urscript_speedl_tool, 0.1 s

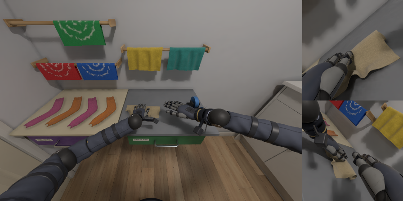R 141 443 380, -25 93 28, -62 -37 69, 30, tips 55 104 75, 26 144 97, 4 154 102, -17 145 98, -40 123 86. L -58 544 468, 1 96 28, -4 28 -96, 30, tips 55 -104 74, 27 -144 96, 4 -153 102, -18 -145 97, -40 -123 85. Base. Head 0 39. Camera 1318, 0 63 78, 100 0 0

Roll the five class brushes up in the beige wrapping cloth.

speedl(in_tool([0.000, 0.000, 0.000, 0.00, 0.00, 0.00]), a=5) # right
rq_move(175) # right
set_thumb([0.000, 0.000, 0.000]) # right
set_index([0.000, 0.000, 0.000]) # right
set_middle([0.000, 0.000, 0.000]) # right
set_ring([0.000, 0.000, 0.000]) # right
set_little([0.000, 0.000, 0.000]) # right
speedl(in_tool([0.001, -0.010, 0.004, 0.00, 0.00, 0.00]), a=5) # left
rq_move(176) # left
set_thumb([0.000, 0.000, 0.000]) # left
set_index([0.000, 0.000, 0.000]) # left
set_middle([0.000, 0.000, 0.000]) # left
set_ring([0.000, 0.000, 0.000]) # left
set_little([0.000, 0.000, 0.000]) # left
set_base([0.000, 0.000, 0.00])
set_head([0.00, 0.00])
